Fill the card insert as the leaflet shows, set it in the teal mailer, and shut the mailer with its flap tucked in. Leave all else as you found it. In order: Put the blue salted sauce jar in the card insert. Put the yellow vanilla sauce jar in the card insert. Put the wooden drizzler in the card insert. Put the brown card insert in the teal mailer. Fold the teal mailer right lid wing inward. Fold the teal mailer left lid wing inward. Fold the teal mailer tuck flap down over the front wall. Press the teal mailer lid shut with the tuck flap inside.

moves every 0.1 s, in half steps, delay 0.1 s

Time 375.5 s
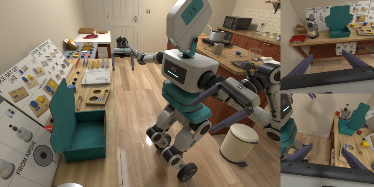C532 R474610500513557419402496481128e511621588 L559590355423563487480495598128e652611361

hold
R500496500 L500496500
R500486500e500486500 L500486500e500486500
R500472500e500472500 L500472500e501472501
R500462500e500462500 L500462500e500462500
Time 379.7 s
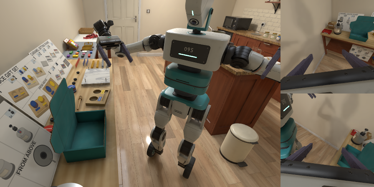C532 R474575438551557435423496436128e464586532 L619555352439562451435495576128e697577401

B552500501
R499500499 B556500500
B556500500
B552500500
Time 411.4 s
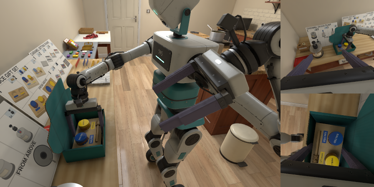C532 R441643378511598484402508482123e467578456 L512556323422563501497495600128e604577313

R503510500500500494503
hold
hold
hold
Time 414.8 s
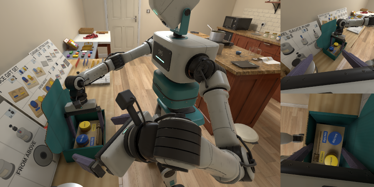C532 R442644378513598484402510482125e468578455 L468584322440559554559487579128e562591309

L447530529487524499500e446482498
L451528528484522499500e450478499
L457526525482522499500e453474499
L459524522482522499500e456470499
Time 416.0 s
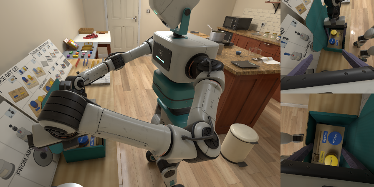C532 R442644378513598485402510482125e468578455 L446598329470585544589508545128e535570310

R500502500 L490502479482508499500e484466502
L493502479483508497500e486470503
L495500479486506497500e489476503
L497498480486506497500e494478503
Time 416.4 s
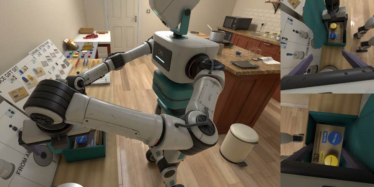C532 R442644378513598485402510482125e468578455 L444599325474590535591511539128e532565310

L495498482487504499500e494482503
L496498485490502499500e494486503
L498498487493502499500e496488501
L500498492496502499500e500488500
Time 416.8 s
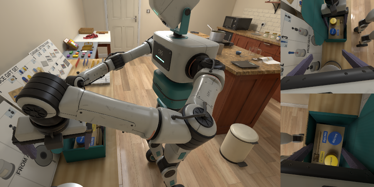C532 R442644378513598485402510482125e468578455 L443598321476593528593514535128e530560311

Le500492500
L499498499
hold
hold
R500500500 L499502501499500501475
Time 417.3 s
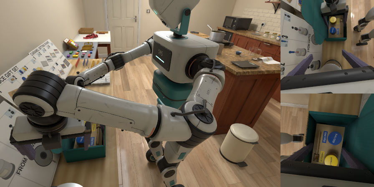C532 R442644378513598485402510482125e468578455 L443598320477593527593513534128e530559311

R499488501 L483502509
R496470504500500503500 L466500515500500500460
R496448501499500507500 L451500525499500499460
R500434500499500513500e486484517 L441500529499500499460
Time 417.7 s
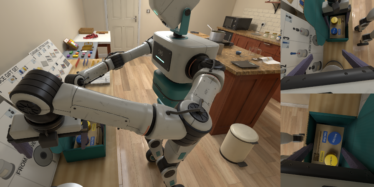C532 R441641378512598485402509482126e467577456 L439598322476593527593514534128e526559313

R511424500497500511500 L448500525499500501460
R520420505497500509485 L465500516499500501460
R522422524499502504500 L482500507499500501468
R518428545497502503461 L494500503
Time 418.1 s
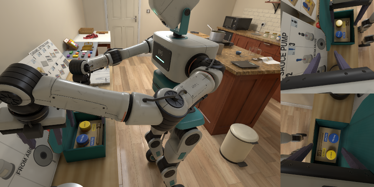C532 R444622379502598482402499482126e462572463 L428598328477594526593514534040e515556322

R505436564496504501500
R494442575496506501460
R486448578494506503464
R480450578494506503460e481478582
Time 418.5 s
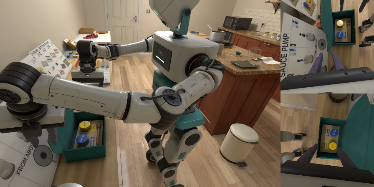C532 R445608393498598478401495486068e456570479 L428598328476594526593514534038e515556322

R466456575494506503500
R450464571493508504500
R434476562493508504500
R420486551493508504500
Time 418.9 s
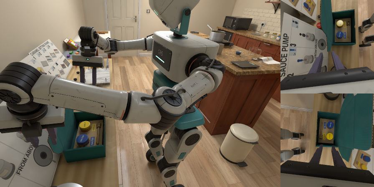C532 R436599410493596473401491492038e455566496 L428598328476594526593514534038e515556322

R412498540493508504500
R413504532493508504500
R427506524493506504500
R447504518496504504500
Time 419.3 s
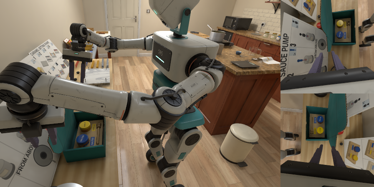C532 R419598418489594468401488498038e455566501 L428598328476594526593514534038e515556322

R472502509
R492500503
hold
hold
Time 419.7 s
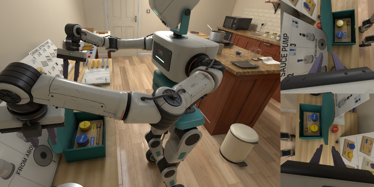C532 R412598420487593467401486500038e455566502 L428598328476594526593514534038e515556322

R494512494 L497518506
R490528487500498500500 L496536513
R497544483 L497548514501498499500
R507552484 L499548516
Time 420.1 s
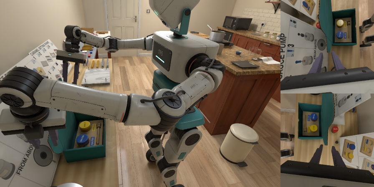C532 R410603418487594467401486499038e455568500 L428604329476594526593514534038e516560321

R521540490 L513536515
R531524497 L529520514501500501500
R537512502 L536508509
R534504505 L533502507
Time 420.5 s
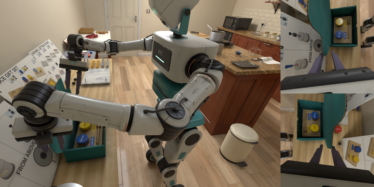C532 R416610416487593467401486499038e456573503 L432610333476593527593514535038e522564316

R520502505 L518502504
hold
hold
R500500500500500500462 L500500500501500499462
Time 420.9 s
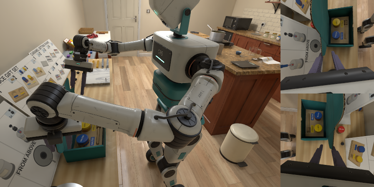C532 R419611417487593467401486499038e456573504 L435611333476593527593514535038e524565315

hold
hold
hold
hold
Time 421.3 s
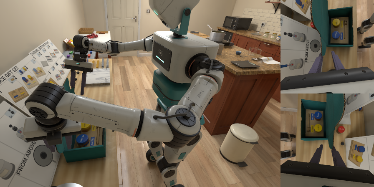C532 R419611417487593467401486499026e456573504 L435611333476593527593513535030e524565315

hold
hold
R500500500500500500500
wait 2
R504500499499508499500 L506500503500490500500
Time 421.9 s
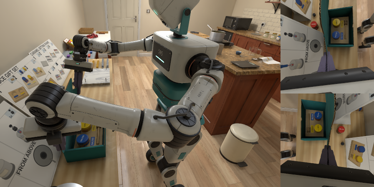C532 R419611417487593467401486499002e456573504 L435611333476593527593514535002e524565315

R510502498499516499500 L510500504501480499500
R514502497496526499500 L513502507504474499500
R517502497496532496500 L514502508504468499500
R517502494496534496500 L514502511504466499500
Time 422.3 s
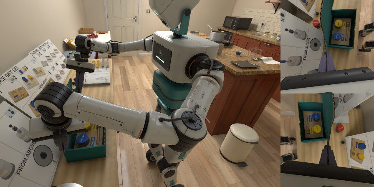C532 R421611417483593467402487515002e457575506 L437611334472593525586513550002e530566312

R517502494496534496500 L513500513506466497500
R517502491497534497500 L513500513506466497500
R515502490497534497500 L512500514504466499500
R515502490497534497500 L510500515504466499500
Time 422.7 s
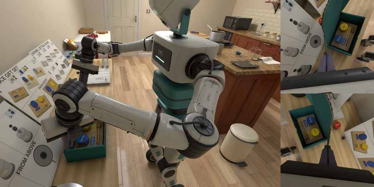C532 R425611416477592470409490541002e457576504 L440611336467592520569509571002e535567309

R515502490497534497500 L510500515504466499500
R514502488496534499500 L509500517504466499500
R515502487497534500500 L509500517504466499500
R514502486497536500500 L507502518504466501500
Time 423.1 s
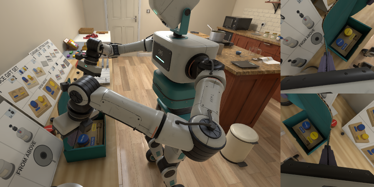C532 R428611414471592473421493561002e457577501 L442611339463592514551507586002e536567308

R512502484497534500500 L506502517504466501500
R511500486496534499500e502512463 L505500518504466499500
R511500486496534499500e502508463 L505500518504466499500
R510502484497534500500e498490467 L503500520504466501500
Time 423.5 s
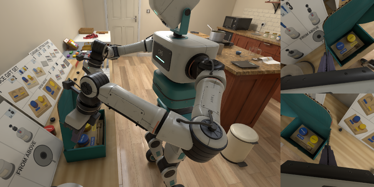C532 R431612411465592481444496583002e457578492 L444612344460592505522504597002e536567309

R508502483497534500500e495476470 L503500520504466501500
R508502483496534501500e497476472 L502500518504466501500
R510504484494532503500e497474475 L502502518503468506500
R512508484493530510500e498480479 L507508518502470513500
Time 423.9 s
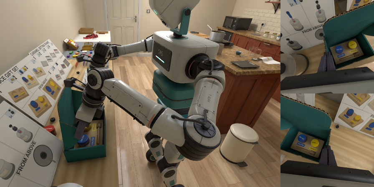C532 R433612407461591487465498594002e456575487 L444612347459591498498502600002e534568310

R515512487492526517500e500486480 L510512518502472518500
R518518493492518526500e498488493 L514518511500482525500
R520522500493508530500e499488496 L517522505496494530500
R520526503495502531500e499488496 L518526504495498531500
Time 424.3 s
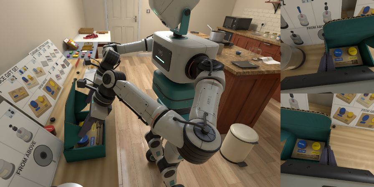C532 R436615405444582490484501599002e456570484 L447615351443582488478499598002e541573308

R517526503495500531500e500486489 L517526505495500531500
R514522503495500526500e500482486 L516522504496500524500
R510516501496500518500e501482482 L510516504497500517500
R504508501499500510500 L504510501
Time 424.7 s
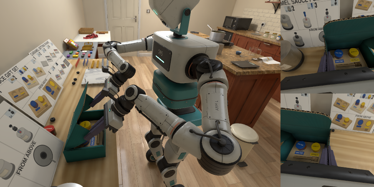C532 R440620405427567487484502599002e456567481 L450620351427566485478498597002e550578306

hold
R500500500 L500502500500500497500
hold
L500502500500500500500
hold
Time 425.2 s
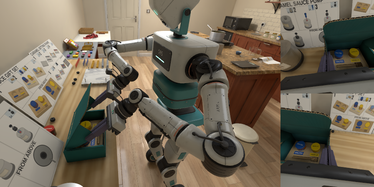C532 R440621406425565487484502599002e456567480 L450621352425564485478498598002e551578306

hold
L500502500501500499516
hold
hold
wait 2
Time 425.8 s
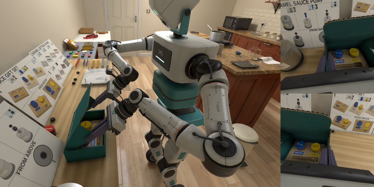C532 R440621406425565487484502599002e456567480 L450621352425565485478498598018e551578306

hold
L503500500499500499500
L521504504500500492500
L538506506501504484500
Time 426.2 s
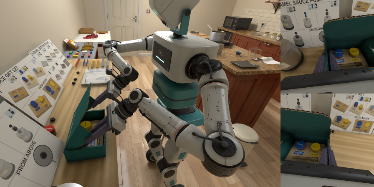C532 R440621406425565487484502599002e456567480 L452622352427567485478498598018e551577306

L535496490498512487500
L524486470494522492500
L515480462491530492500
L509472459490534493508
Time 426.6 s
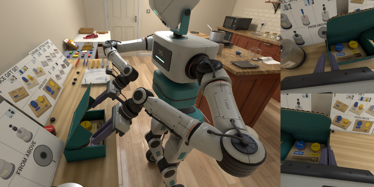C532 R440621406425565487484502599002e456567481 L458619347431572493494504600018e561570303

L498456467490534496500
L488442478490534496517
L480432483489534495500
L477428486489534495510
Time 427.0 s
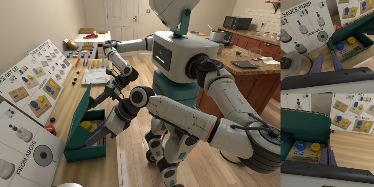C532 R440621406425565487484502599002e456567480 L456607341434575505520511597035e566564302

L476426490490536496500
L476426490490536496509
L476428488489534495500
L477428489489534495509e448478505
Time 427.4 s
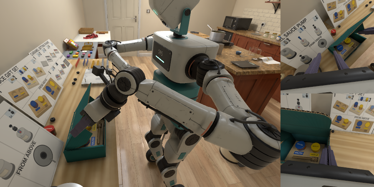C532 R440621406425565487484502599002e456567480 L451590339439578516546518587054e558561302

L476434496489534495500e445476508
Re500498500 L475446506489534497500e441478512
L475468526489536497500
L474488544489534495500
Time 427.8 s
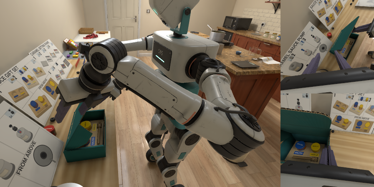C532 R440621406425565487484502599002e456566480 L446578341448581525568522570063e545556305

L471502558489534495500
L470510566489534497500
L471514567489532497500
L473514568489532495500
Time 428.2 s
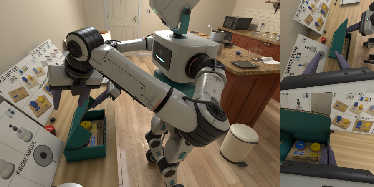C532 R440621406425565487484502599002e456566480 L439580355458586530585525547063e531555311

L479514574490534496500
L486516575490534496500
L493512565491526497500
L499510550494518497500
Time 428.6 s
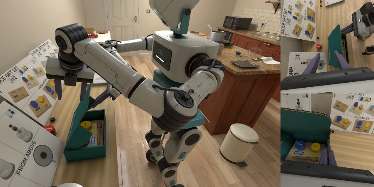C532 R440621406425565487484502599002e456566480 L436583371469589533594524523063e518553319

L512512528497510497500
L523518514501504496500
L528524505503500489500
L527528504504500482500
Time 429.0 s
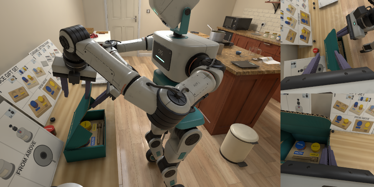C532 R440621406425565486484502599002e456566480 L440586375475591534596520519062e517555320

L527536504504500476500
L524544504504500476500
L520550503504500476500
L513552501504500476500
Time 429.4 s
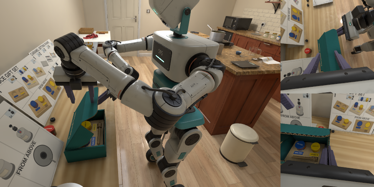C532 R440621406425564486483502599002e456567480 L444593376488592536598505519062e516556321

L506552500504500476500
L500548500502500477500
L497542500503500483500
L496534499501500487500
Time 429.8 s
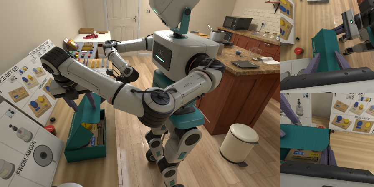C532 R440622406425565486483502599002e456567480 L444602376505592540597487519063e511559326

L497522497
hold
hold
hold
R500498500500502503514
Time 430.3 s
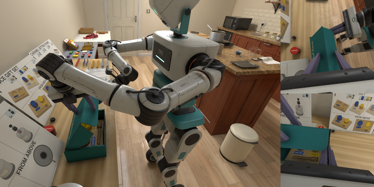C532 R440621406426566486483502599002e456566481 L444605376509591540597482519063e508560329

hold
hold
hold
R511504500501500496500
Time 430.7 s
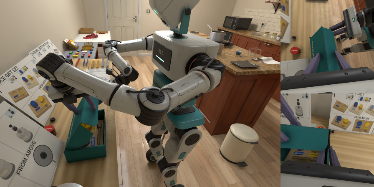C532 R440621406425565487484502599016e456566480 L444605376509591540597482519063e508560329

R531508505504500487500e500484492
R534506516505494483500e496472510
R519494532505486483500e492470545
R504482548507480482500 L496502499499500504486e507496493
